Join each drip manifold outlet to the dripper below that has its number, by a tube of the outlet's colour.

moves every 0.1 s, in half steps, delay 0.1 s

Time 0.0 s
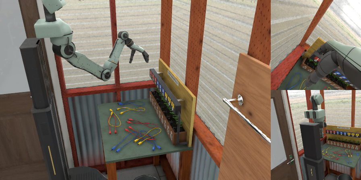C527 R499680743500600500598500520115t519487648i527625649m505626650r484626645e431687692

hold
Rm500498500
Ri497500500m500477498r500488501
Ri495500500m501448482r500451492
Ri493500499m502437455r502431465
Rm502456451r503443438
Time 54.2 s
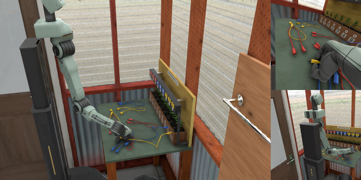C527 R464781609473594521560500580012t523534628i524578631m508552589r487548579e398716622

R500496500t500505500i500495500
R500496500i501495500
Ri501495500
R500498500i501495500
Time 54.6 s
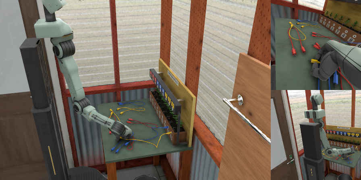C527 R464780609473594521560500580004t523539628i524573631m508552589r487548579e398717622

R500498500t499501500i500495500
Rt500502500i500495500
R500498500t500504500i500495500
R500496500t501503499i501496498
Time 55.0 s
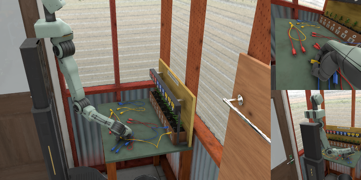C527 R464780609473594521560500580001t522540629i524568632m508552589r487548579e398717622

R500496500t501512494i502489492m500500497r500500497
R500490500t502520488i504482486m500500496r500500496
R500484500t503522487i505479485m500500496
R500482500t502523488i505477485m500500496r500500497
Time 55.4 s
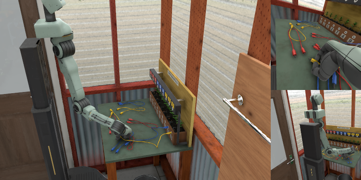C527 R464777609473594521560500580000t523542628i525567631m508552586r487549576e398717622

R500480500m500500496r500500497
R500484500i505477484m500500496r500500497
R500492500t503522487i505477483m500500496r500501497
Rm500500496r500501497
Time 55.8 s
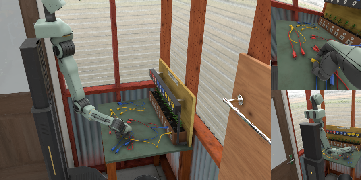C527 R464774609473594521560500580000t522543628i525567632m508552580r487549572e397717622

hold
Rm500501497r500501497
hold
hold
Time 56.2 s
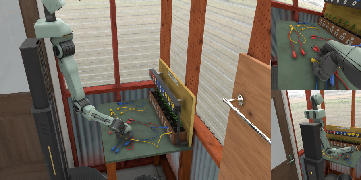C527 R464774609473594521560500580000t522543628i525567632m508553576r487550568e397717622

R508484500498502502500m500501499r500502499
R520468501496508506500
R538456502491518514500
R556452503485528521500
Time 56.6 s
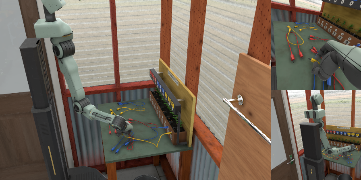C527 R468768609469593519566506575000t522543628i525567632m508554575r487552567e400716622

R570450503479538527500
R574450505475548529500
R572452505475554525500
R568452505475556521500
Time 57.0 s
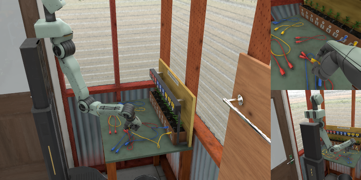C527 R483757610456588516583533545000t522543628i525567632m508554575r487552567e410713621

R562454503475558517500
R562452501475560513500
R562452501478562507500
R560450501480562501500
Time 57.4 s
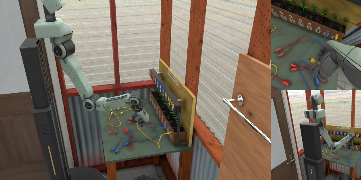C527 R495748610454586520589546504000t522543628i525567632m508554575r487552567e417711622

R560448501482562497500
R560448501484564493500t503521488i505476482
R560450503486564489500
R562450505487562485500
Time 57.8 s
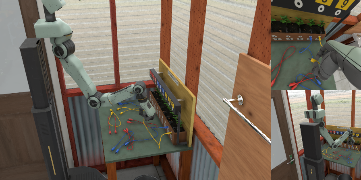C527 R511735611472591529577540450000t522543628i525567632m508554575r487552567e426707625

R560450507487562481500
R558452507489560477500
R554454507489560473500
R552454506491558472500
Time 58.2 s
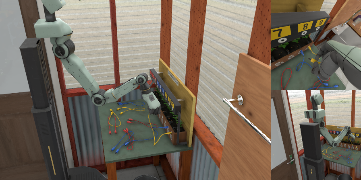C527 R526725612501596527550523417000t522543628i525567632m508554575r487552567e431704630

R546456506491550474500
R540464506493542476500
R536474506495532480500
R532482505497520486500
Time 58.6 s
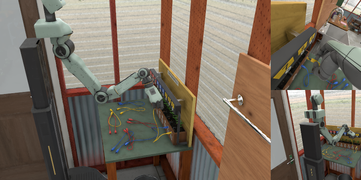C527 R536716613527595518523512403000t522543628i525567632m508554575r487552567e435702635

R522490505498510494500
R510496502
R504498500500500498500
hold
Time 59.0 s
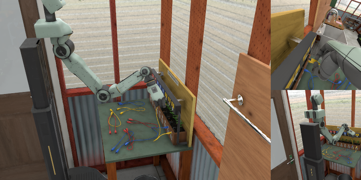C527 R540715613530594516519510402000t522543628i525567632m508554575r487552567e437701636

hold
R500500500
hold
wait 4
R504500500498500502500
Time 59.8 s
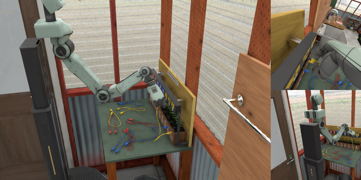C527 R540715613531594516520510402000t522543628i525567632m508554575r487552567e437701636

R506500502498500504500
R510500504500500504500
R510502502
R510500502t503521489i505476481
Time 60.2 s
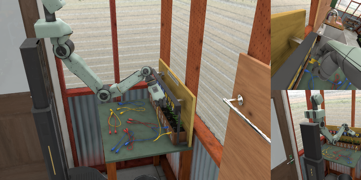C527 R541715614529595515519510402000t522543628i525567632m508554575r487552567e439699636

R510498502
R508498502
R508498502
hold
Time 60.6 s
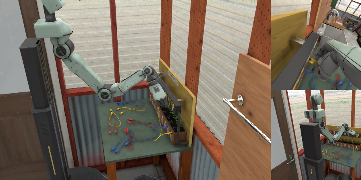C527 R543715614529595515519510402000t522543629i525567632m508554575r487552567e440699636

R504498500
hold
R502500500
hold
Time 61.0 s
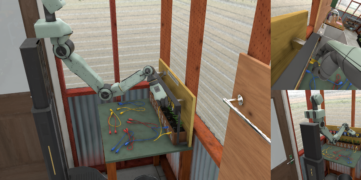C527 R544715614529595515519510402000t522542629i525567632m508554575r487552567e441698636

hold
R502498500
R504496500
R508496500
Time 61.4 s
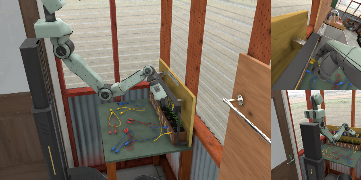C527 R544715614529595515519510402000t522542629i525567632m508554575r487552567e441698636

R512496503
R518494505
R522494505
R524496507
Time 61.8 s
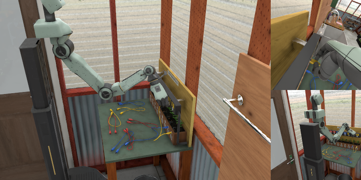C527 R545714614528595515519510402000t520543629i525567632m508554575r487552567e443696636

R522496507
R520496507t506522486i505477483
R520496507500498500500
R520496505
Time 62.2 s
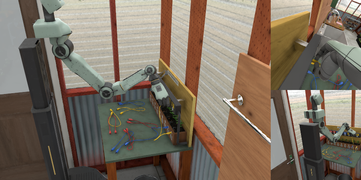C527 R546714614528595515519510402000t518543628i524567632m508554575r487552567e444696636

hold
hold
R512498503
R504500500
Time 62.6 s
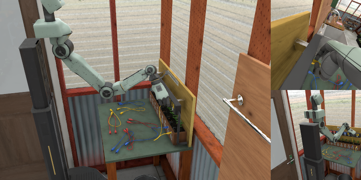C527 R546714615528595515519510402000t518543628i524567632m508554575r487552567e444696636

R500502500
R498502500
R496502500
hold
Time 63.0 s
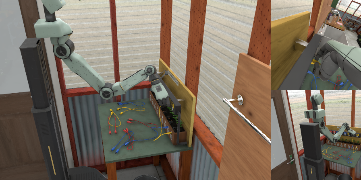C527 R546714614528595516520510402000t519543628i525567632m508554575r487552567e443697636

hold
R500500500t505517491i504482488
R502500500t502506497i501493496
Rt500499500i501500500
Ri500501500
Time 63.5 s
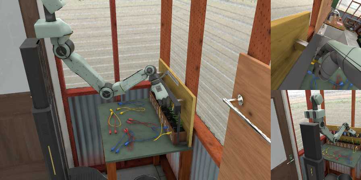C527 R546714614528595516520510402000t519542628i524567632m508554575r487552567e443696636

Rt500499500
Rt500499500i499501500
R496498502t500497500i500503500
R492494504t501493501i499509499m500499504r500498503
R486486505496494502500t502492500i499512498m500498508r500497507
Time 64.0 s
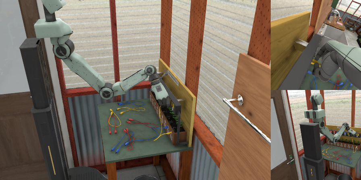C527 R546714614528595516520510402004t519539628i524570632m508554576r487552568e443697636

R480480509494488506500t503496501i499507499m500498509r500497508
R473478523489478514500i500501499m500500508r500499507
R468480539487466519500t501502500i500498500m500500506r500499505
R464488550485454525500t501501500r500500503
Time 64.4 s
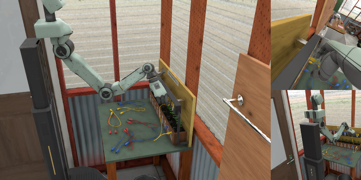C527 R541710617521597513529507404013t521534629i523579631m508552585r487549576e442697638

R461498558487448529500m500500502r500500502
R461510560489444529500
R461520560493442530500
R461528558495444530500
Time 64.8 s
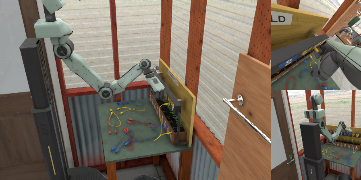C527 R530711631494600505566508425011t522535629i523578631m508552589r487549580e439699643

R463532560499442528500
R461540560503442528500
R461548560507442526500
R459552560509442524500
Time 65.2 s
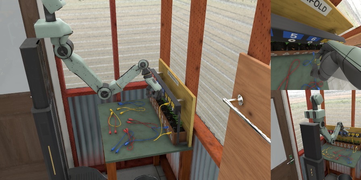C527 R521719644472596496589524460011t522535629i523578631m508552589r487549580e435702645

R455554562513442525500
R451558564517442525500
R451558566517444523500
R447558570519444523500
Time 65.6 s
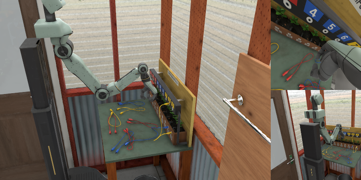C527 R510731657458590489590543505011t522535629i523578631m508552589r487549580e431705646

R445556569519444521500
R445554569519442519500
R445550567519442519500
R445546565517440517500
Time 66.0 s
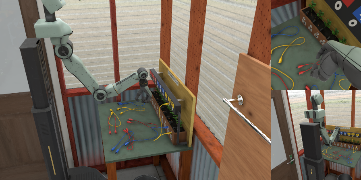C527 R499741671452585481574552543011t522535629i523578631m508552589r487549580e428706648

R447544562517440515500
R447540560517442513500
R449538556520442511500
R450536552522440509500
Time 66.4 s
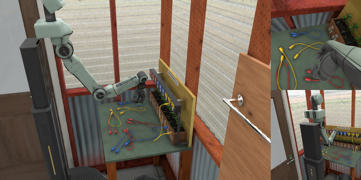C527 R487751684454583469539551577011t522535629i523578631m508552589r487549580e425707652

R452536552522440509500
R452536550524442509500
R452534550528444509500
R450536548532446509500
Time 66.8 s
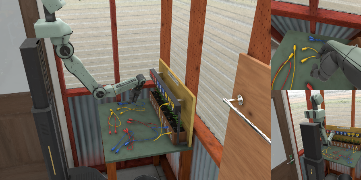C527 R475760697465586463490536593011t522535629i523578631m508552589r487549580e423707657

R450536548534448510500
R452532542532456507500
R460528536530464507500
R469526527526474507500
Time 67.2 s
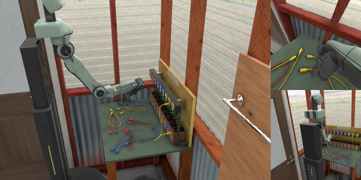C527 R465767707472592473454512588011t522535629i523578631m508552589r487549580e422707660

R477522519518484505500
R488516509510492502500
R494508504506496502500
R498504500
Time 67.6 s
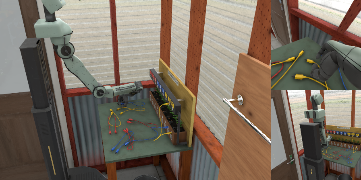C527 R460772711472594480443500582011t522535629i523578631m508552589r487549580e422707661

hold
hold
hold
R490506500500496500500
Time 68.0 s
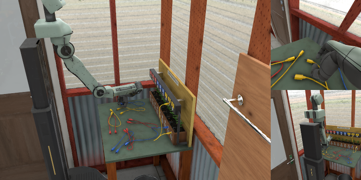C527 R460772711471594481443499582011t522535629i523578631m508552589r487549580e422707660

R478514497500492500500
R474522497500492500500
R478524497500492500500
R486526499500492500500
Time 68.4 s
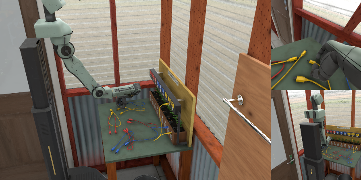C527 R455776710473594479438499579011t522535629i523578631m508552589r487549580e420708660

R494524500
R498518500500498500500
R500510500
R500506500
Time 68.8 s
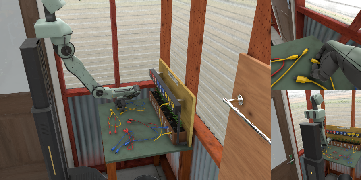C527 R455781710473594479437499577011t523535629i523578631m508552589r487549580e421707661

hold
hold
R500500500t499501500i500498500
R500496500t499504500i500495500
Ri501495500
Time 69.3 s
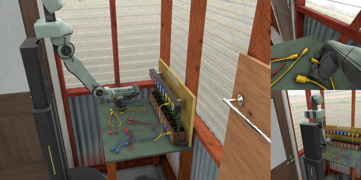C527 R455781710473594479437500577010t522536629i523577631m508552589r487549580e421707661

R498496498t500503500i501495500
Rt500502500i500495500
R500498500i500495500
Rt500502500i500495500
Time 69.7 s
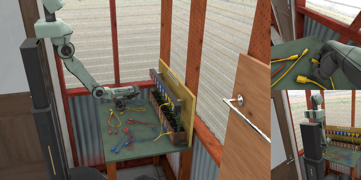C527 R454780710473594479436499577003t522539629i524571631m508552589r487549580e420708661

Rt500503500i501495500
R500496500t500504500i500499500
R500494500t501503498i501496497m500500499r500500499
R500490500t501504497m500500498r500500498
